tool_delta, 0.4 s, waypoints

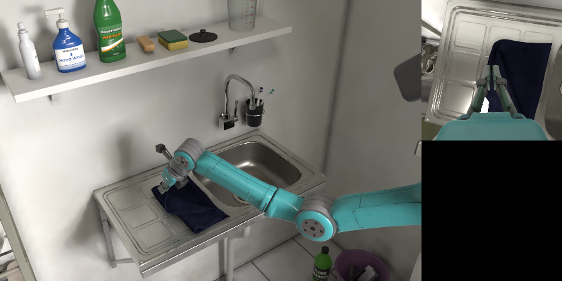R -178 884 1083, -43 83 36, 69 5 72, 3. Camera 1790, -1 54 84, 100 2 0

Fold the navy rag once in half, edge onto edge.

R509557489511499498502
